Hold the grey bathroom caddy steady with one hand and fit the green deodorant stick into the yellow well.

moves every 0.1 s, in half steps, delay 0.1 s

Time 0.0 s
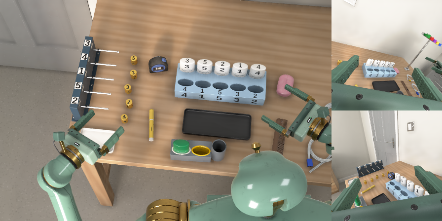C564 R571842425423508563562488578110e677856360 L450835409562507578576473441110e437879317

hold
R497508497497498495500 L510506503499506504500
R489522495495494490500 L527518508498516508500
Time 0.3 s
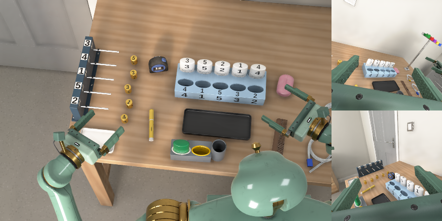C564 R571843424423508563562488578110e677856360 L450835410563507577576473441110e437879317

R481536493492490485500 L544532513495524511500
R476546491489488480500 L556542516496528515500
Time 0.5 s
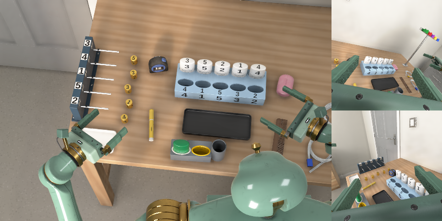C564 R569846424421513560559487580110e677855361 L454838411568510573572475436110e436878317

R474552488488488478500 L558548515496530520500
R473554486488486478500 L557550512496530522500
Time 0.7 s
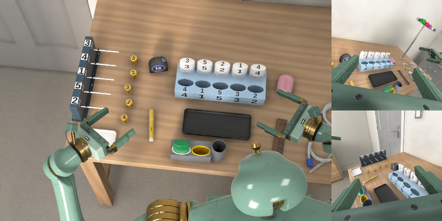C564 R567851423420521556554486583110e677853364 L460843412575516565567478429110e434877319

R473552486487486480500 L555552512496530522500
R475552487488488478500 L553552511498530522500
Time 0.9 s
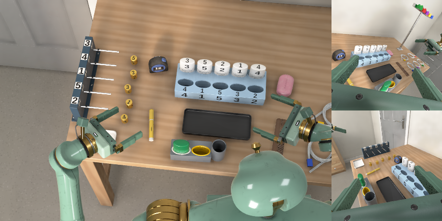C564 R564857421419530551549485586110e676851367 L466848414580523556560482422110e431874321

R473554486488488478500 L550552508499530525500
R475554487488488478500 L548552507499528527500
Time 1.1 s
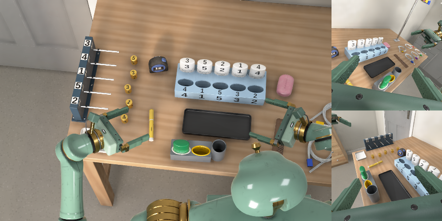C564 R561862420420539546544486589110e674851371 L472854415583530546552487416110e429871324

R475552487487486480500 L546552507499528527500
R475552487488486478500 L542552506499528527500
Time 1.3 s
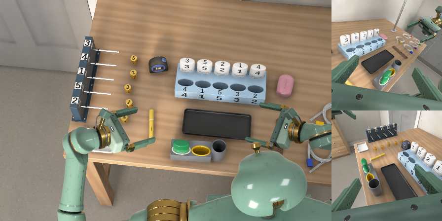C564 R558868419421547540538486591110e671851374 L477860416584538537544491411110e426867327

R475552487490488478500 L538552505500528529500e480462546
R475550487490488478470e465506534 L536550504500528529460
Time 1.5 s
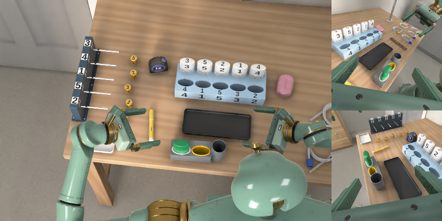C564 R555874417423555534533488594110e668850378 L481866416584547528535494406110e423863331

R477550487487488480500 L537550502500526529460
R476552489487488480500 L533550501499524531460
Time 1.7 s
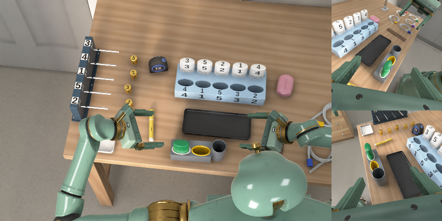C564 R552880416426562528527489596080e665851382 L485871416581556519525498403087e421859337

R474552488488486478500 L530548502499524531486
R474550490488486478500 L529546502499526531500
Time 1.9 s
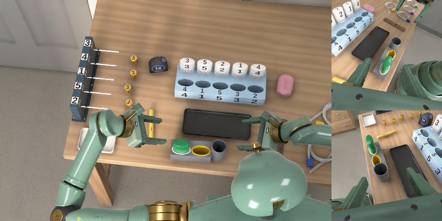C564 R550885415430568522522492597080e660851385 L489877417575565512516500401058e421856343

R476546491490488478500 L525544501499524531500
R479542494489488480500 L521540498499524531500
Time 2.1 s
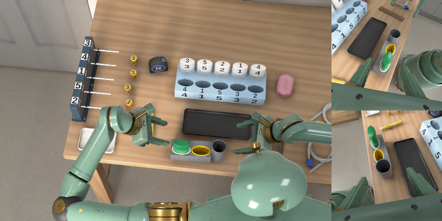C564 R547891414435575515516495598080e655851389 L492882417568573505506501400058e422856349

R483536493490490483500 L518532497500522529500
R487528494492492485500 L513524498501518525500
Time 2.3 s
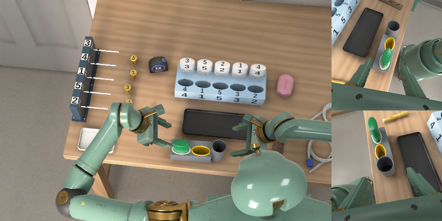C564 R545895413440579509512497599080e650851393 L494886416560580499497500400058e424856355

R493516496495494490500 L507514498499510516500
L502504499500504508500
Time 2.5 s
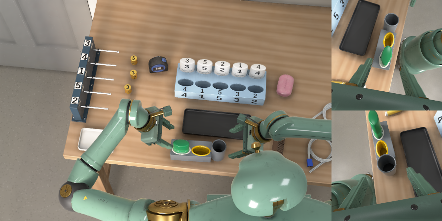C564 R544898413444583505509500600080e647850395 L495889416553585496492500400058e425856359

hold
hold
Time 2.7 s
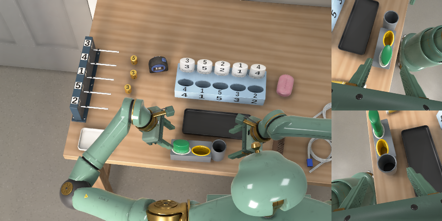C564 R544898413444583504508500600080e646850396 L495889416551586495491500400058e426856361

R498502501 L502502501
R487520502 L511520499
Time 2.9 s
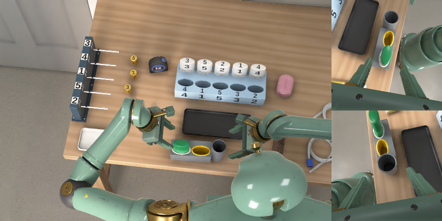C564 R544898413444583505508500600080e646850396 L495889416551586495491500400058e426856361

R476538504498500499500 L519538499
R469548506 L527550499
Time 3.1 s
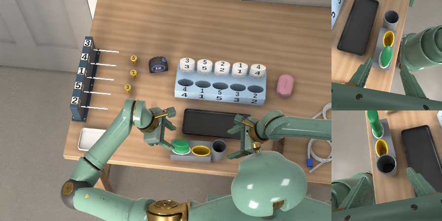C564 R542901413445583504508500600080e644851396 L496892416551586495491500400058e426857361

R467552505501500498500 L532554497e522538502
R468550501 L530550496500500500500
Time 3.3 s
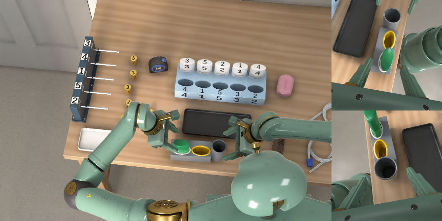C564 R538907414445583504508501600080e641854396 L500898416551586495491500400058e428860361

R473542501 L524542496
R481532501 L518530497
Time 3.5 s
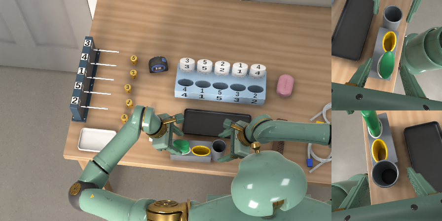C564 R535912414445584504508501600080e637857396 L503903416551586495491500400058e431864362

R487520501 L513520498
R494510498 L506510500
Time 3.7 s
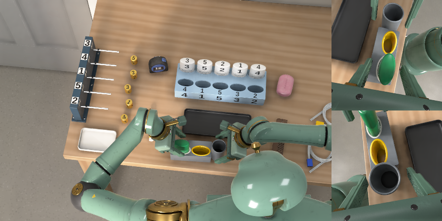C564 R533915414445584504508500600080e634860396 L505906416551586495490500400058e432866362

hold
hold
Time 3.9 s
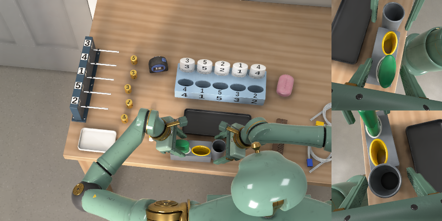C564 R533916414445584504508500600080e633860396 L505907416551586495491500400058e432866362

R500498500500500500460 L501498498500500500460
R500498500500500500460 L501498498500500500460
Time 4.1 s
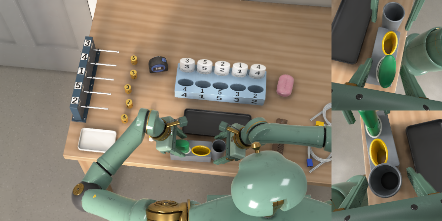C564 R533916414445584504508500600080e633861396 L505907416551586495491500400058e432866362

R500500500500500500460 L501500498500500500460
R500500500500500500460
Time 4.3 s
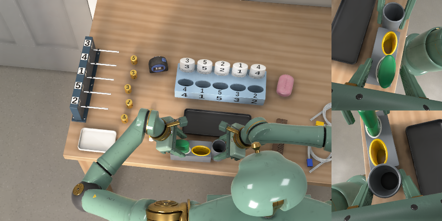C564 R533916414445584504508500600048e633860396 L505907416551586495491500400058e432866362

R500500500500500500490
R500500500500500500490 L500498500500500500460
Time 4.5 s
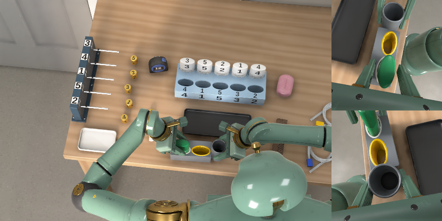C564 R533916414445584504508500600048e633860396 L505907415551586495491500400030e432866362

R500500500500500500490 L500498500500500500490
L500498500500500500490
L500500500500500500490
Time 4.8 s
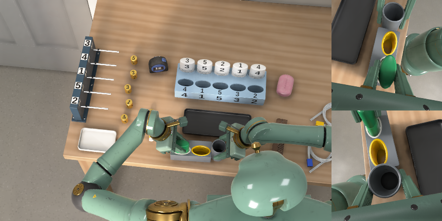C564 R533916414445584504508500600048e633860396 L505907416551586495491499400028e432866362

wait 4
L501488498
L501474498
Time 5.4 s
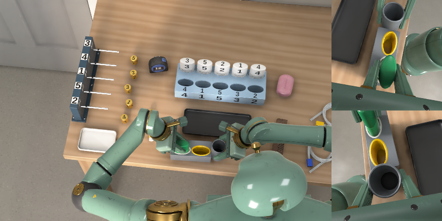C564 R533916414445583504508500600048e633860396 L505907416551586495491499400028e433866362

R501500498 L500458500
L500448500
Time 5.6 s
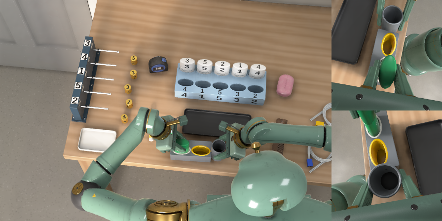C564 R533916414445584504508500600048e633860396 L505904416551586495491499400028e432866362

L502444499
L507448498
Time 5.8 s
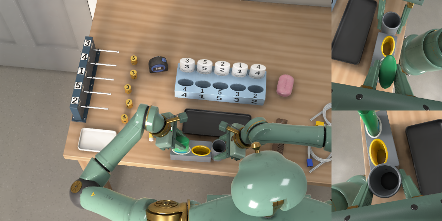C564 R533916414445583504508500600048e633860396 L505898416551586495491500400028e431863363

L521462498
L540474497
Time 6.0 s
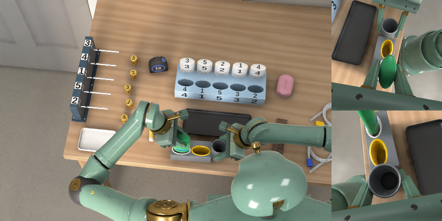C564 R533916414445584504508500600048e633861396 L506893416551586495491500400028e431862365

L557488496e533520530
L562496493e537526529
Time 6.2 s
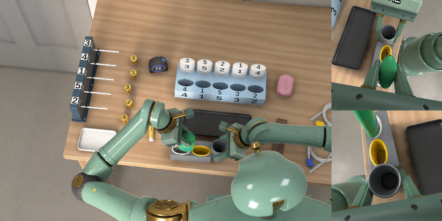C564 R533916414445584504508500600048e633861396 L511891415551586495491500400028e433862368

L554506493
L539512495
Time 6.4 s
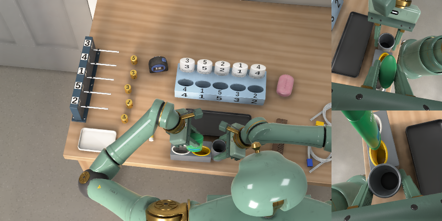C564 R533916414445584504508500600048e633860396 L518891414551586495490499400028e437865371

L524514496
L511512499
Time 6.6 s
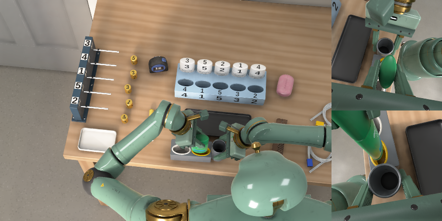C564 R533916414445584504508500600048e633861396 L521893414551586495490499400028e440867373

hold
hold
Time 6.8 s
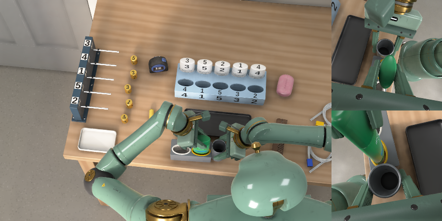C564 R533916414445584504508500600048e633861396 L522894414551586495491499400028e441867373

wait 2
L500502500
L500506500
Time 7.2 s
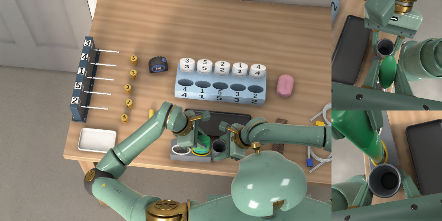C564 R533916414445584504508500600048e633860396 L522894414551586495490500400028e441868373

L500510500499500498500
L500512500
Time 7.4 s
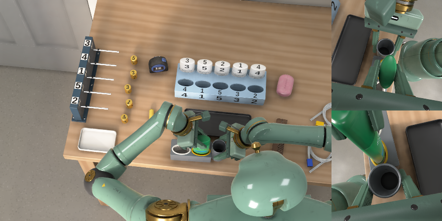C564 R533916414445584504508500600048e633860396 L522895414551586495491499400028e441868373

L500516500500500500500
L501522498
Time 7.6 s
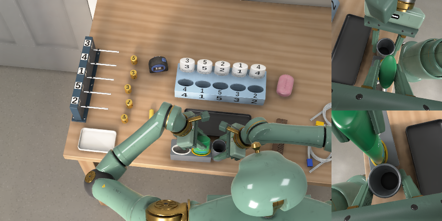C564 R533916414445584504508500600048e633860396 L522896414552585494490499400028e441868372

L501530498
L500534500
